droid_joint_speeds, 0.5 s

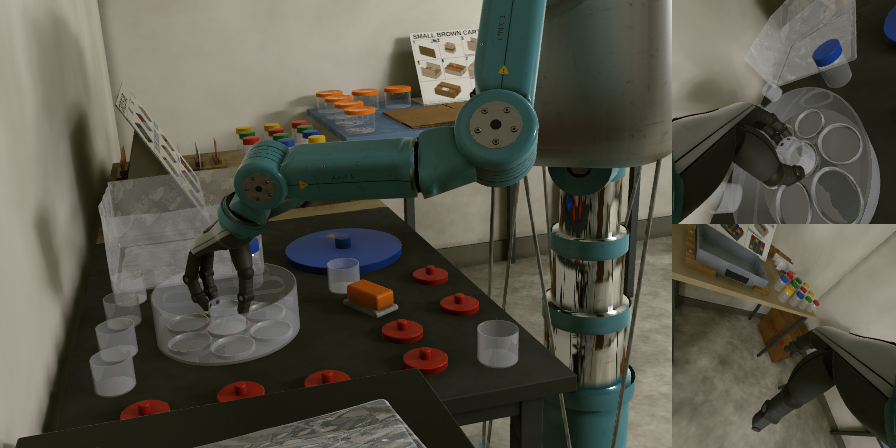R joints -22 44 23 112 49 -59 0, 356 -466 942, 0 0 -100, 100 0 0, 96, tips 15 -12 123, 21 106 124, 4 106 125. L joints -13 31 26 89 49 -54 -26, 350 516 846, 0 1 -100, -100 -3 0, 43, tips 15 -16 124, 24 -74 125, 6 -74 125. Torso joints 425. Base. Camera -342 1220 1262, 55 -78 -31, -83 -56 -6

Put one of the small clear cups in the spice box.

[0.00, 0.00, 0.00, 0.00, 0.00, 0.00, 0.00, 0.00, 0.000, 0.000, 0.000, 0.000, 0.000, 0.000, 0.000, 0.000, 0.000, -0.02, 0.02, 0.03, 0.08, -0.01, -0.05, 0.05, 0.42, 0.000, 0.032, 0.002, 0.003, -0.027, 0.003, 0.000, -0.025, 0.002, 0.000, 0.000, 0.000, 0.000]
